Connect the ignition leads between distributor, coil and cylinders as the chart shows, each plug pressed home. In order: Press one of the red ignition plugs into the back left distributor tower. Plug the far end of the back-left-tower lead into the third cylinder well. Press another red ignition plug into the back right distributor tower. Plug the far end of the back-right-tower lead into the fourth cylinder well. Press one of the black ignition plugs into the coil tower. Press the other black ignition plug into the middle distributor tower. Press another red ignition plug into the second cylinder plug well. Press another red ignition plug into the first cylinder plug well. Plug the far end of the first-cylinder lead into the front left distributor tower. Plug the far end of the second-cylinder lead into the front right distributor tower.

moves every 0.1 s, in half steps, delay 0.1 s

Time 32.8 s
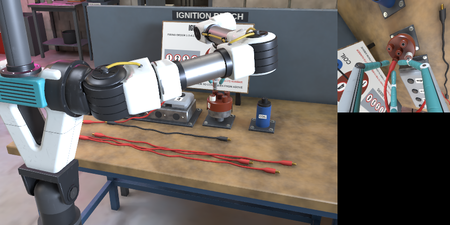C526 R542636589498591542405512470030t500479700i518510700m481511700e552568467

R496494508478500495500
R496494508475500495500
R496494511475500495500
R493496511476500494500
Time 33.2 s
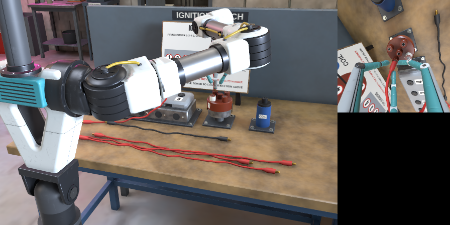C526 R542636590500595532406511468030t500479700i518510700m481511700e549566473

R493500514476500494500
R494502515478500495500
R495502512
R495500507490500498500
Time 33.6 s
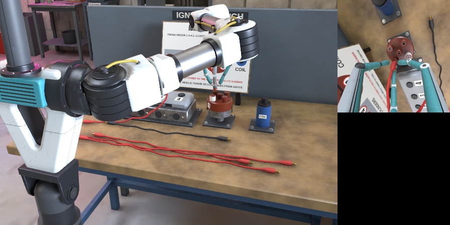C526 R542636592502598520406509467030t500479700i518510700m481511700e543564484

hold
hold
hold
hold
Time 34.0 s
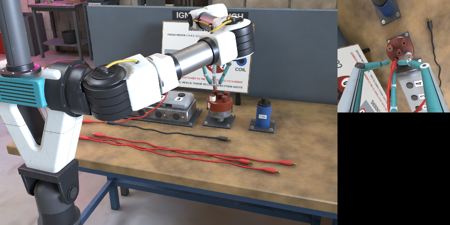C526 R542637592503599517406509467030t500479700i518510700m481511700e541563487

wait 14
R497496500t500502500i498499500m502499500
R496496501t500504499i495497499m505497499
Rt500512497i484491495m515491495
Rt500503500i497499500m503498500
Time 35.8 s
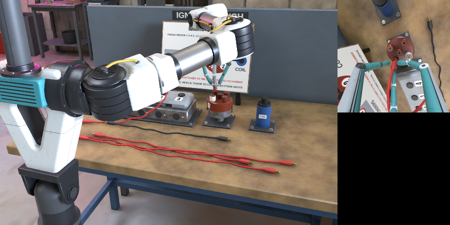C526 R542636592503598517406509467023t500482699i515508699m485509699e541563487

Rt500506498i492496497m508495497
Rt500513496i483491494m517490494
Rt500522492i472484487m528484487
Rt500523491i471484486m529483486
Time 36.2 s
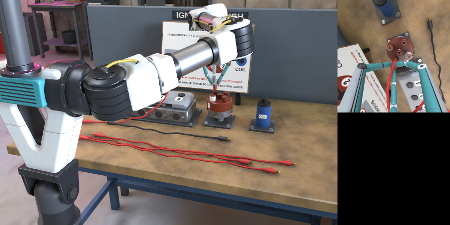C526 R542637592503599517406509467012t500487698i510505698m489506698e540563487

R499496496i471484485m529483485
R501496492
Rt500522491
Ri471483485
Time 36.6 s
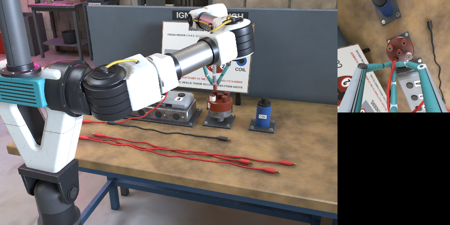C526 R542637592503599517406509467011t500488697i510505698m490507698e541563487

R500502494
R499506496
R499512496
R500520497
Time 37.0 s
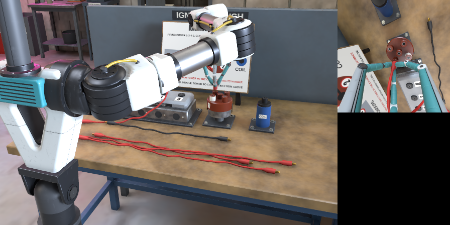C526 R542637592503598517406509467010t500488697i509506698m489506698e541563486

R500528497e498506504
R500532497e500512503
R500532497e500514506
Re500514506
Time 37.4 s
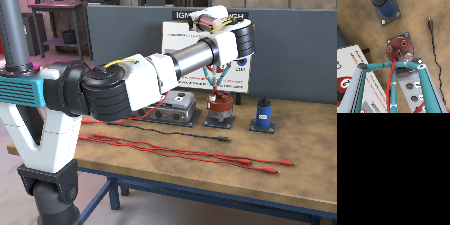C526 R542638592503598518406509467010t500488697i509506697m489506698e541563486

R499514498
R499506498
R499498498
R499490498
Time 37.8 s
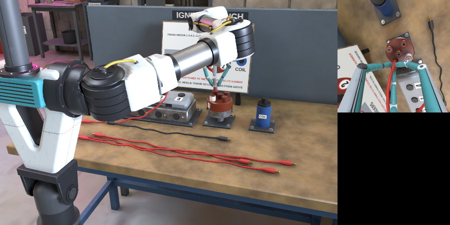C526 R542639592503598518406509467010t500488697i509506697m489506698e541564487

R497490497
R497490497
hold
hold
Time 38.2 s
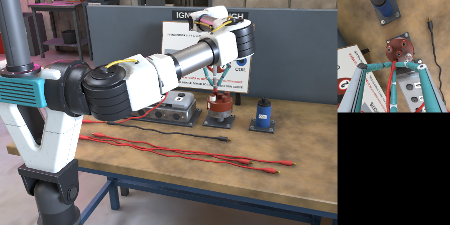C526 R542638592503599517406508467010t500488697i509506698m489506698e541564486

R497494497t500519493i475485488m526485488
R497492497t500508498i488492495m513492495
R496476493t500495501i504501500m498501500
R491458484t500491502i509505501m493504501
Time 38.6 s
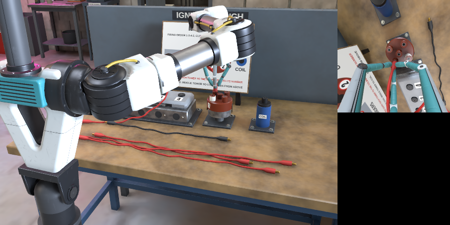C526 R542638591503599517406509467012t500488698i509506698m489506698e541564486

R476442468t500490502i510506502m492505501
R455440449t500494502i507504502m492504502e516470460
R429448431t500499500i502501501m497502501
R412456417m500499500
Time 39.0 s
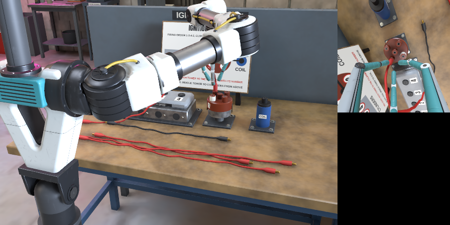C526 R539630587503598517406509467032t500478700i519511700m480511700e543560483

R401462408m501499500
R397462406m501499500e522480439
R400466409
R408468415
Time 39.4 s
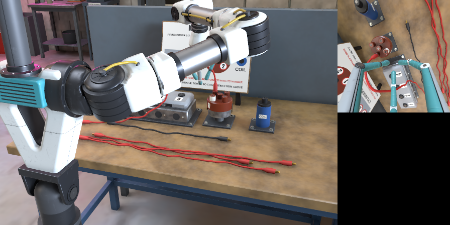C526 R524624573504598518406510467030t500479699i519511700m481511700e547557473

R421474428
R437478443
R458486462
hold
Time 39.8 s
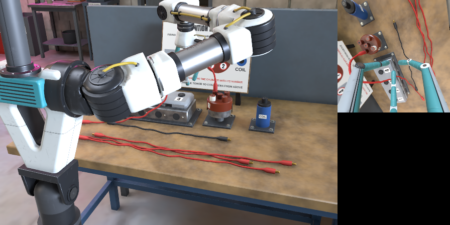C526 R512620562504598518406509467030t500479699i519511700m481510700e549554467

hold
hold
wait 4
R494498500
hold
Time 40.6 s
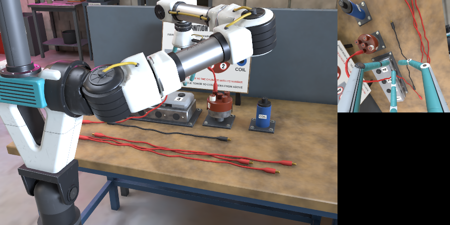C526 R510620560503599517406509467030t500479699i519511700m481510700e549554466

hold
hold
hold
R484500503498506504500
R468504509494512508500
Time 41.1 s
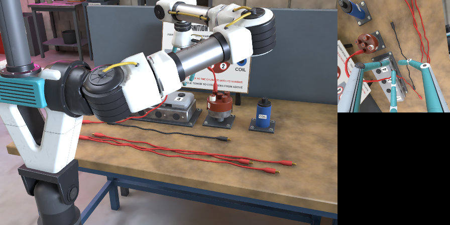C526 R510620560503599517406509467030t500479699i519511700m481510700e549554466

R448510515490518513500e483492538
R431514521486524517500
R416518524484530521500
R407520526481534524500
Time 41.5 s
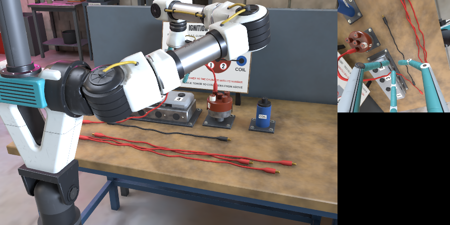C526 R502622562497599511403500476030t500479699i519511700m481510700e546553471

R400522527481536527500
R398522528479536528500e466510565
R397524527479536528500e467510560
R397524527479536528500e467512557
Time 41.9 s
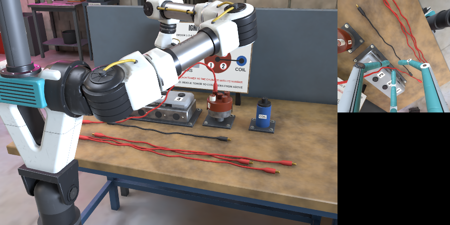C526 R486626566485599502401485496030t500479699i519511700m481510700e541553482

R397524527481536527500e467518557
R398524528481538527500e470524551
R398524528481538527500e470526549
R397526527479538528500e472530544
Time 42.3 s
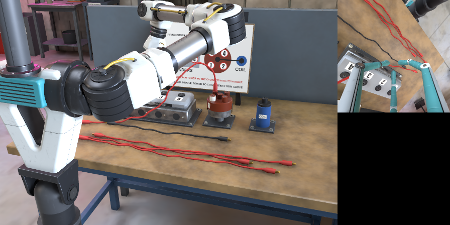C526 R469630570470595495406471518030t500479699i519511700m481510700e535555492

R397526527480536530500e474536543
R398526525480536530500e477540538
R398526525480536530500e476536536
R397528524479538528500e476540536
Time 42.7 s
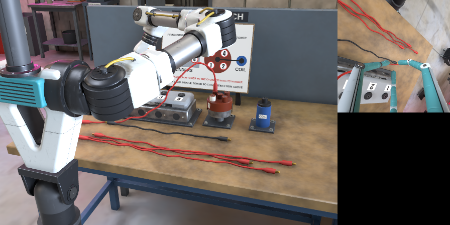C526 R452634574455589493417461540030t500479699i519511700m481510700e530559499

R396530525479538528500e477542535
R394536524481538527500e473546533
R396542525481538527500e476550531
R392550523481538527500e475554529
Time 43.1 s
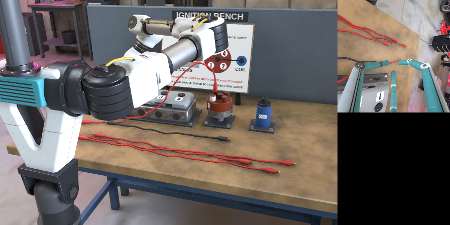C526 R435638579441580493434456561030t500479699i519511700m481510700e526565505

R390562525479538528500e470566533
R390572525481536527500e466570534
R393582525481536527500e463576534
R396584522484534524500e462576529
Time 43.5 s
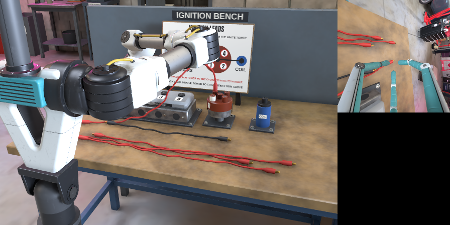C526 R417648583429570498454456577030t500479699i519511700m481510700e521574511

R406580519485530523500e464572522
R421574514489524517500e466566518
R439562512492518515500e470556514
R454548507493514511500e476544512
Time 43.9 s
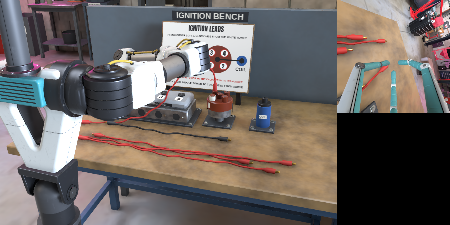C526 R402660587421561504472459587030t500479699i519511700m481510700e514585515

R471528506e485528507
Re493516504
R492504499
hold
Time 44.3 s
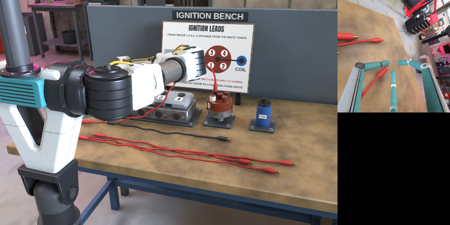C526 R398665588419558506478460589030t500479699i519511700m481510700e511590517

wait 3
R499498498
hold
R500498497
hold
hold
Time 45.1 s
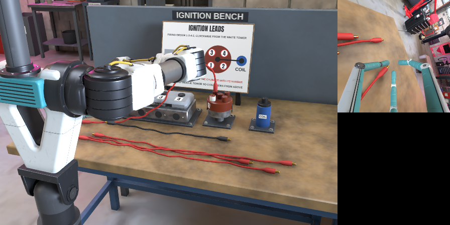C526 R398665588419558506478460589030t500479699i519511700m481510700e511590517

hold
hold
R503506500
R508514501
R517524501
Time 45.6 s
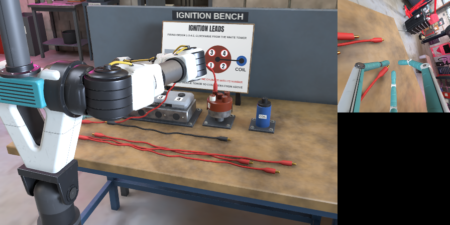C526 R398665588419559506478460589030t500479699i519511700m481510700e511590517

R520530502
R520534502
R514536501
R507534499
